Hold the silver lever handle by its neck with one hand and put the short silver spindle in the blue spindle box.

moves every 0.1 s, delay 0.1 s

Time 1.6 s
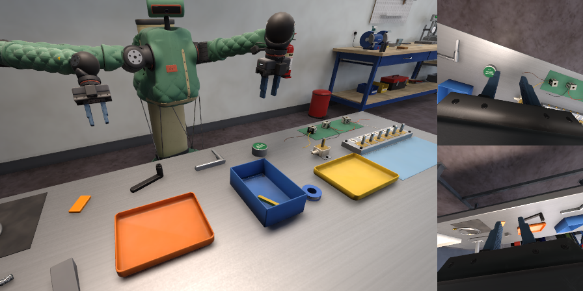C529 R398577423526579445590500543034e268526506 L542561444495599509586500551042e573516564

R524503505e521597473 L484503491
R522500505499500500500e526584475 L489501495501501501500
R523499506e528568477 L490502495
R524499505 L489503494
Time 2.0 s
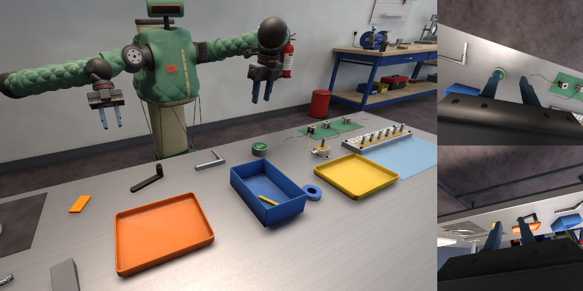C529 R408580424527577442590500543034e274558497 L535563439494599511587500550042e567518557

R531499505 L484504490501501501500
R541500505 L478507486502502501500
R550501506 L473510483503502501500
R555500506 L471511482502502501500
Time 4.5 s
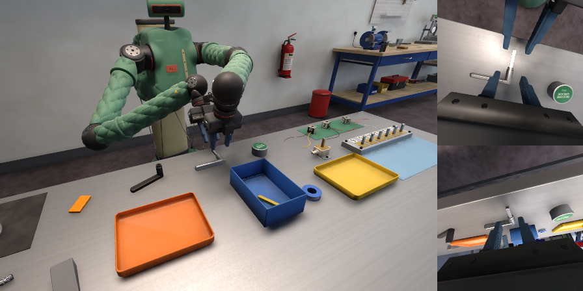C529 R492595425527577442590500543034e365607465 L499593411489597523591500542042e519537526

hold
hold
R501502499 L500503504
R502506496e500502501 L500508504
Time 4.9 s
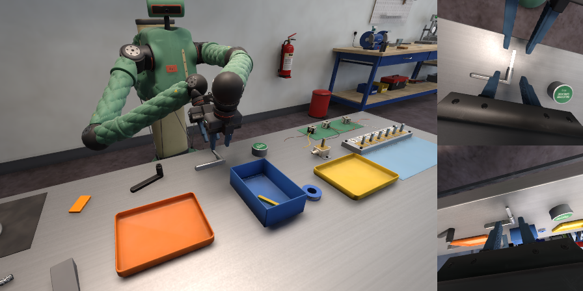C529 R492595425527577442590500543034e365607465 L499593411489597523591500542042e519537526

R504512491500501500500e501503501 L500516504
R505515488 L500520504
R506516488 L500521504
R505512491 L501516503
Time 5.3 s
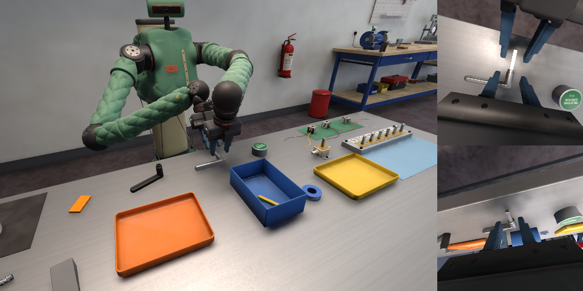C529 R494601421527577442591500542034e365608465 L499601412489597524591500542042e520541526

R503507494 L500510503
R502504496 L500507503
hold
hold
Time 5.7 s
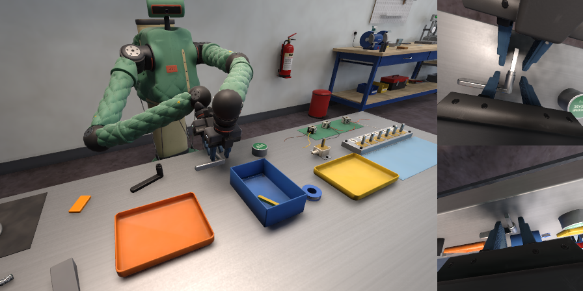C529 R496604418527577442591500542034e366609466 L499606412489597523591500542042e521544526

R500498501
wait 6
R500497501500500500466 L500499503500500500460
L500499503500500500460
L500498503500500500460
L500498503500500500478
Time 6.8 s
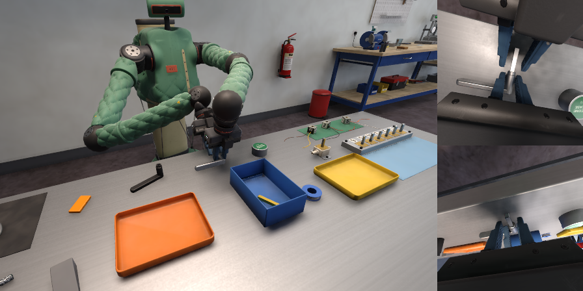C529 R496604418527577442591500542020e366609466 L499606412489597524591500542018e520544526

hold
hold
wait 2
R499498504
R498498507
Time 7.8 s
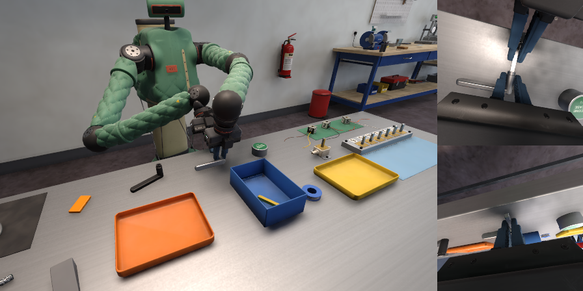C529 R494604422527577442591500542007e364610467 L499606412489596524591500542018e520544526

R495499515
R494496516
R494487517500499500500
R494476516500496500500e496493497
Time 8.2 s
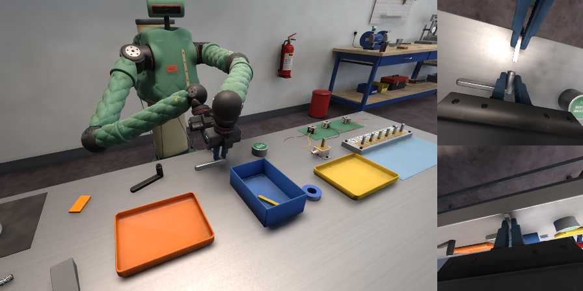C529 R491604428527577442591500542007e362611468 L499606412489596524591500542018e520544526

R496461509500491501500e495484492
R494452500501486501500e492476489
R485458487501483501500
R472471475501482500500
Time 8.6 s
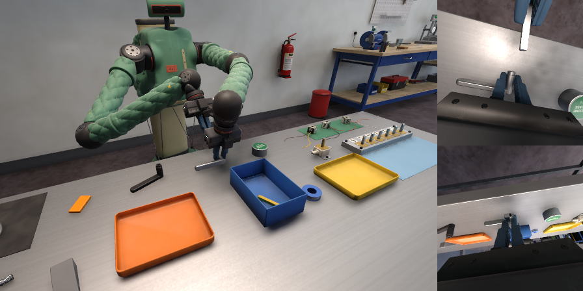C529 R489589430534577447584500555007e359605465 L499606412489596524591500542018e520544526

R463485466501481500500 L500498502
R460493464501482500500
R462498464501483501500
R463498462500482501500
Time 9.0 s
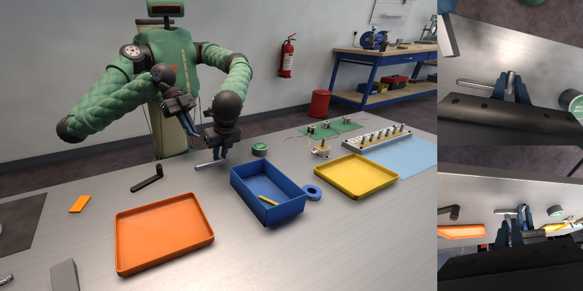C529 R474584416546578458567500574007e342597465 L498606412489597524591500542018e520544526

R467498459500482501500 L501498503
R472499456500483500500
R483499452501483501500
R494499450500482501500
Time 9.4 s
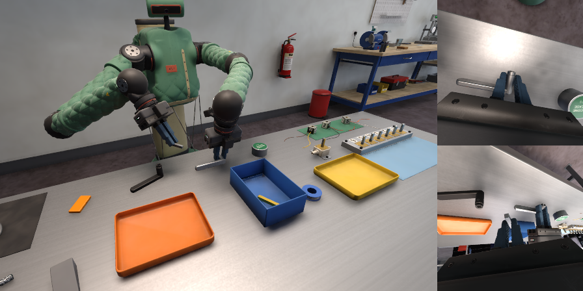C529 R462584397554579472546500589007e331592466 L499606412489597524591500542018e520544526

R511498452500482501500
R523499455500483501500
R537498465499483501500
R546498474499483501500
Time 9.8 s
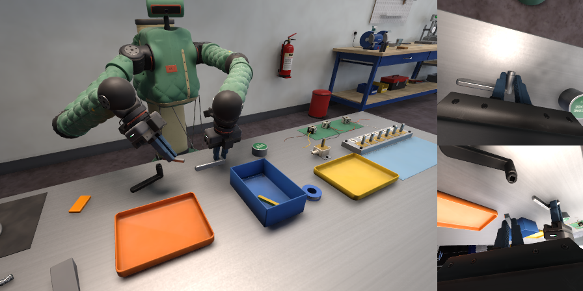C529 R468584377559580488522499597007e344589461 L499606412489596524591500542018e520544526

R554498483499482502500
R556498490499483502500 L500498503
R558498497499483502500
R558498500499483501500
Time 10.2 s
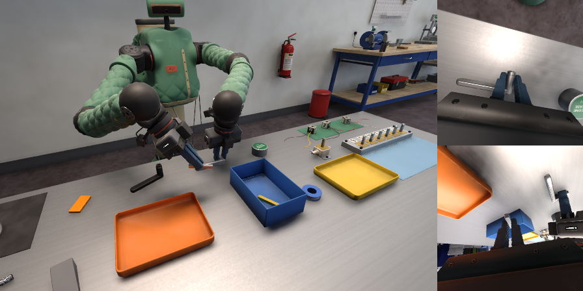C529 R489585370559581502497500600007e370583455 L499606412489596524591500542018e521544526

R558498504499483501500 L500498503
R558498506499483502500
R555497507499483502500
R547497507499485502500
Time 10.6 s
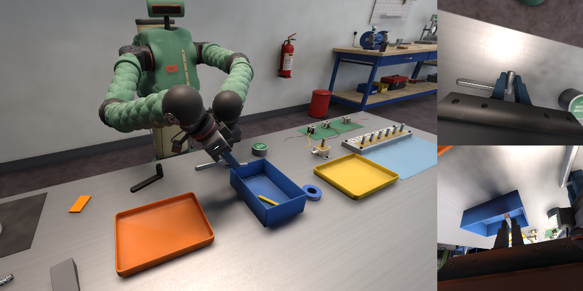C529 R512585372555582516472500596007e397575454 L499606412489596524591500542018e521544526

R536497507499489501500
R523498506499493501500
R511498504
hold
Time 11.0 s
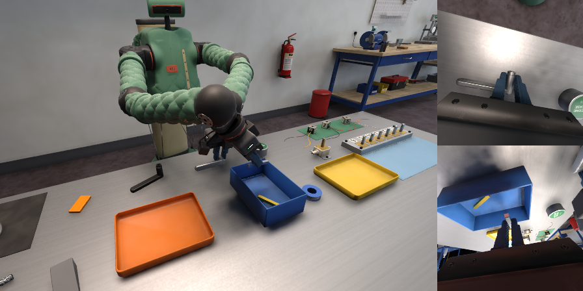C529 R525585374551583524458500591007e417564457 L499606412489596524591500542018e520544526

L500498503
hold
R500499503
R500504503
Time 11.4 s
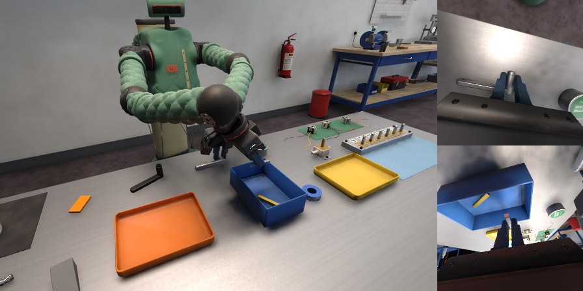C529 R526585374551583523458500591007e418564458 L499606412489596524591500542018e521544526

R500512502 L500498503
R500523502
R500532502e513505505
R499532502
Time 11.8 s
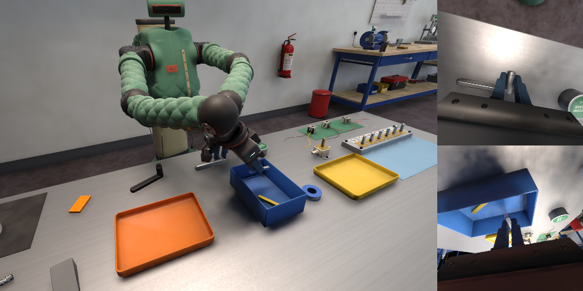C529 R526592374551583524458500591007e418567458 L499606412489596524591500542018e521544526

R499526502
R499517503
R500511503
R500503502
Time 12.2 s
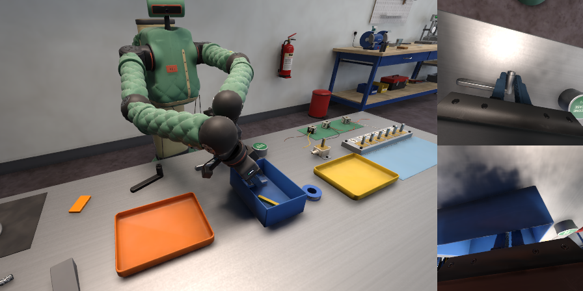C529 R526603374551583524459500591007e417572459 L499606412489596524591500542018e521544526

hold
hold
hold
R499498502500500500511 L500498503499500500518
hold
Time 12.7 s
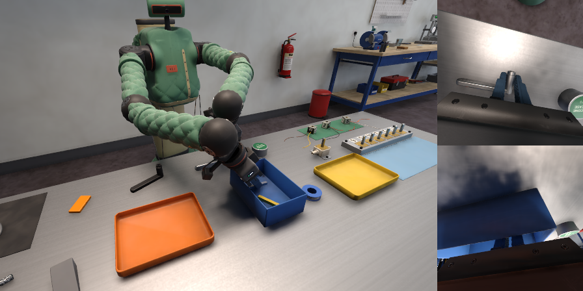C529 R526604374551583523459500591007e417572459 L499606412489597524591500542018e521544526

hold
L499499502
R499495502 L499497502
R498491502 L499493503
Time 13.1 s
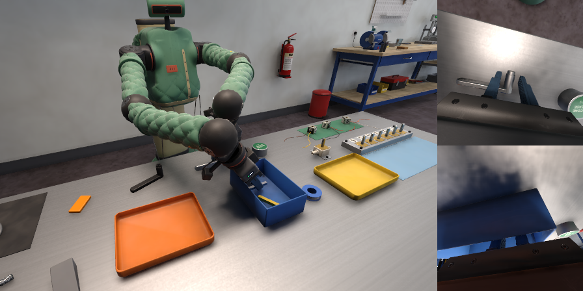C529 R526604374551583524458500591018e417572459 L499606412489597523591500542036e522544526

R496484501 L500486503
R494476500 L501479503
R491466498 L500470503
R488458498 L500462503
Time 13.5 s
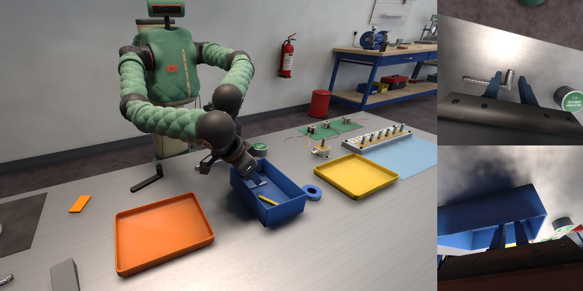C529 R524597373551583523459500591018e416570458 L499600412489597523591500542036e522541526

R488457498 L499460503
R489457497 L500461503
R491466498 L500470503
R494476500 L501479503
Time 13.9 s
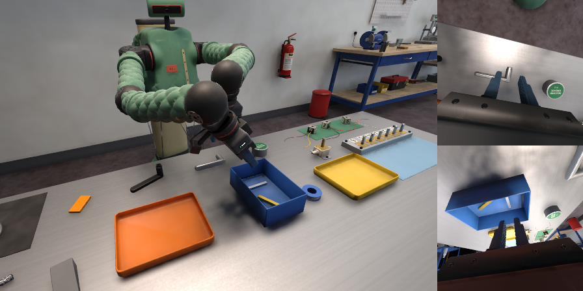C529 R519581371551583523458500591018e415563456 L499585412489597523591500542036e522533527

R496486501 L500488503
hold
L500498503
hold
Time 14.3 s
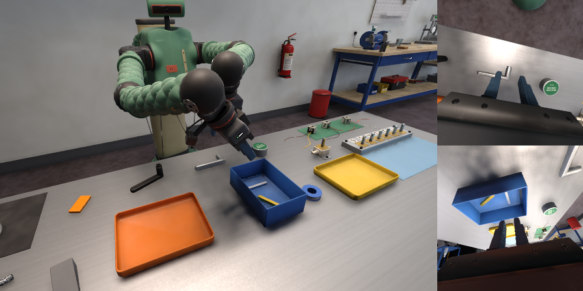C529 R518576370551583524459500591018e414559456 L499581412489597523591500542036e521531527

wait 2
L500498503
R500498503 L501497503
L501497504
hold
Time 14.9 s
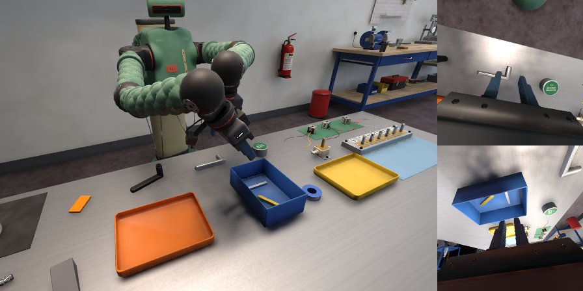C529 R518576370551583524458500591018e414560456 L499580412489597523591500542036e521530527

L500498503
hold
hold
hold
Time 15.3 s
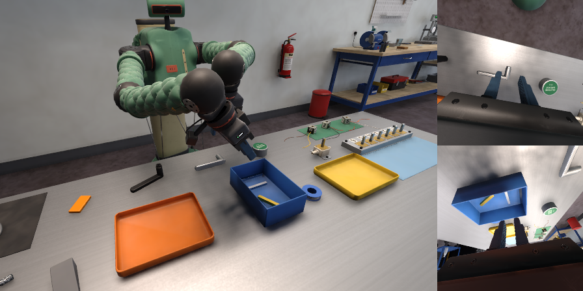C529 R518576370551583524458500591018e414560456 L499580412489597523591500542036e521530527

hold
hold
hold
hold
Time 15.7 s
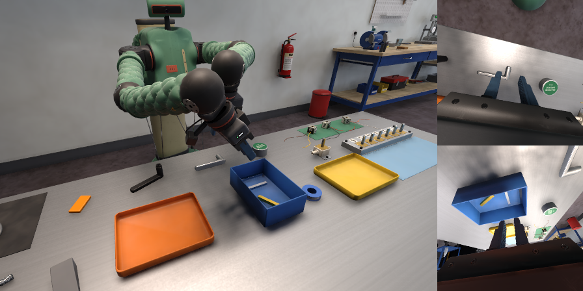C529 R518576370551583524458500591018e414560456 L499580412489597523591500542036e521530527

hold
hold
hold
hold
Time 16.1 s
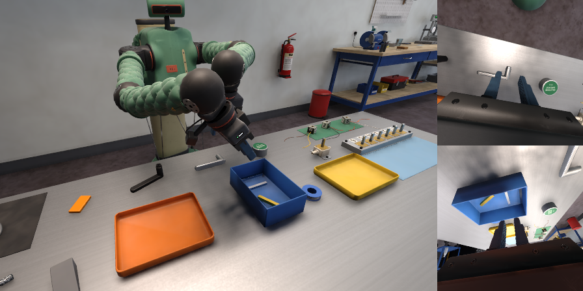C529 R518576370551583524458500591018e414560456 L499580412489597523591500542036e521530527

done
